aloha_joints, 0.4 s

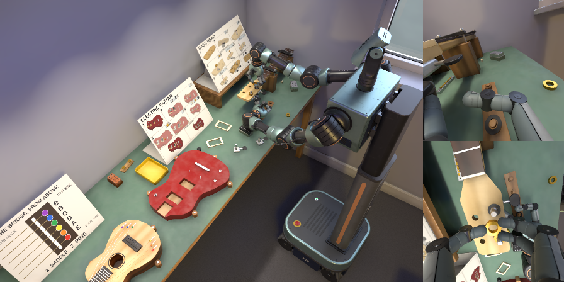R joints 63 -14 45 -7 -106 -166, 676 -101 176, 3 1 -100, -100 6 -3, 16, tips 0 -19 129, 12 15 131, -12 13 130. L joints 34 -14 40 71 -73 -29, 584 -127 60, 8 -98 -19, -96 -2 -29, 56, tips 0 -28 106, 12 -102 130, -12 -100 131. Torso joints 707. Base. Camera -264 1227 1497, 48 -47 -74, -75 -66 -6
[0.598, -0.236, 0.700, 1.241, -1.270, -0.509, 0.44, 0.000, -0.028, 0.106, 0.012, -0.102, 0.130, -0.012, -0.100, 0.131, 1.098, -0.244, 0.785, -0.118, -1.855, -2.903, 0.13, 0.000, -0.019, 0.129, 0.012, 0.015, 0.131, -0.012, 0.013, 0.130, 0.707, 0.000, 0.000, 0.000]

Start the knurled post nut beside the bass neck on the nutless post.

[0.590, -0.236, 0.718, 1.239, -1.268, -0.515, 0.46, 0.000, -0.028, 0.106, 0.012, -0.107, 0.125, -0.012, -0.100, 0.131, 1.090, -0.243, 0.793, -0.117, -1.857, -2.913, 0.01, 0.000, -0.016, 0.128, 0.012, 0.010, 0.128, -0.012, 0.011, 0.129, 0.708, 0.000, 0.000, 0.000]
